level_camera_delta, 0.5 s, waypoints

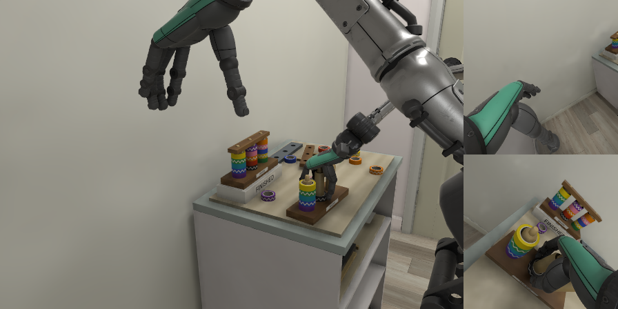R 214 484 937, 1 100 0, -85 0 53, 36, tips 15 16 124, 24 67 126, 6 68 125, -10 43 56, -22 42 51. L -43 110 478, 0 100 0, 83 0 -55, 96, tips 15 12 123, 21 -106 124, 4 -106 125, -13 -107 122, -28 -104 102. Base. Camera 532, -2 36 93, 100 5 0

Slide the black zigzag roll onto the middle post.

R500489499500500500521t500489500i500516500m500515500r500499502l501500500 L500500500 B500500500
